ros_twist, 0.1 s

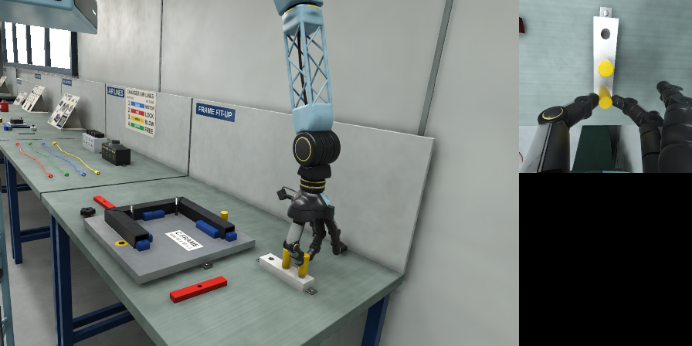R 678 -81 85, 6 2 -100, 91 41 6, 17, tips 0 -22 175, 30 95 176, 0 19 176, -30 95 176. Camera 277 -773 481, 34 91 -24, 94 -32 10

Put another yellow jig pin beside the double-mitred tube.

twist: {linear: {x: -0.027, y: 0.027, z: 0.194}, angular: {x: 0.00, y: 0.00, z: 0.00}}
gripper: {position: 0.003}
thumb: {thumb_x: 0.000, thumb_y: 0.000, thumb_z: 0.000}
index: {index_x: 0.000, index_y: 0.000, index_z: 0.000}
middle: {middle_x: 0.000, middle_y: 0.000, middle_z: 0.000}
ring: {ring_x: 0.000, ring_y: 0.000, ring_z: 0.000}
